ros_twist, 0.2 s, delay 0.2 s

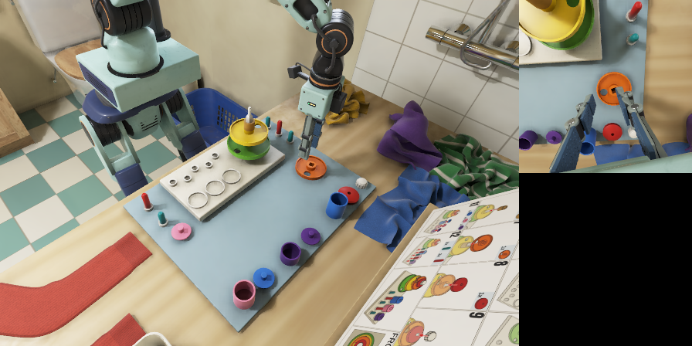R 527 167 103, -2 0 -100, -23 97 1, 40. Base. Camera 839 -351 634, -46 50 -74, 70 71 4

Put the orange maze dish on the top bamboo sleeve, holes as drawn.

twist: {linear: {x: 0.004, y: 0.007, z: -0.013}, angular: {x: 0.02, y: 0.00, z: 0.05}}
gripper: {position: 0.040}
cmd_vel: {linear: {x: 0.000, y: 0.000}, angular: {z: 0.00}}
